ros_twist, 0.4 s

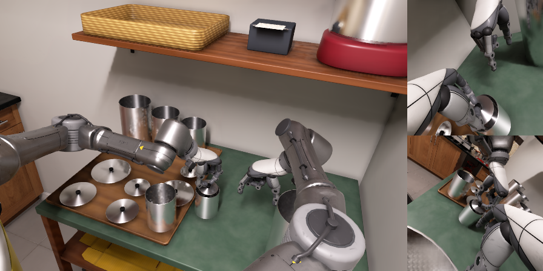R 720 16 128, 0 0 -100, -34 94 0, 62, tips 10 -2 134, 17 104 135, 7 47 80, -11 43 71. L 650 159 117, 1 -3 -100, -99 14 -2, 0, tips 18 -40 123, 19 -63 124, 7 -48 67, -11 -47 60. Base. Camera 153 -344 733, 58 62 -52, 75 -66 5

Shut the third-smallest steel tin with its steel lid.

right_twist: {linear: {x: -0.001, y: 0.001, z: 0.001}, angular: {x: 0.00, y: 0.00, z: 0.00}}
right_gripper: {position: 0.062}
right_thumb: {thumb_x: 0.000, thumb_y: 0.000, thumb_z: 0.000}
right_index: {index_x: 0.000, index_y: 0.000, index_z: 0.000}
right_middle: {middle_x: 0.000, middle_y: 0.000, middle_z: 0.000}
right_ring: {ring_x: 0.000, ring_y: 0.000, ring_z: 0.000}
left_twist: {linear: {x: 0.000, y: 0.000, z: -0.051}, angular: {x: -0.03, y: 0.00, z: 0.00}}
left_gripper: {position: 0.000}
left_thumb: {thumb_x: 0.000, thumb_y: 0.000, thumb_z: 0.000}
left_index: {index_x: 0.000, index_y: 0.000, index_z: 0.000}
left_middle: {middle_x: 0.000, middle_y: 0.000, middle_z: 0.000}
left_ring: {ring_x: 0.000, ring_y: 0.000, ring_z: 0.000}
cmd_vel: {linear: {x: 0.000, y: 0.000}, angular: {z: 0.000}}
